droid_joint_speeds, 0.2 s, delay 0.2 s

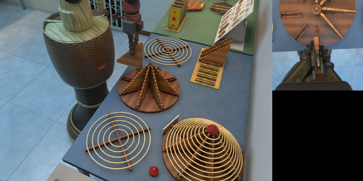R joints -14 -7 34 124 1 29 -11, 372 85 222, 0 1 -100, 40 -92 -1, 5. Torso joints 289. Base. Camera 987 -455 825, -50 46 -73, 68 74 0

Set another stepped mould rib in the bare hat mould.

[0.00, 0.31, 0.22, -0.18, 0.00, -0.38, 0.00, 1.00, 0.000, 0.000, 0.000, 0.00]
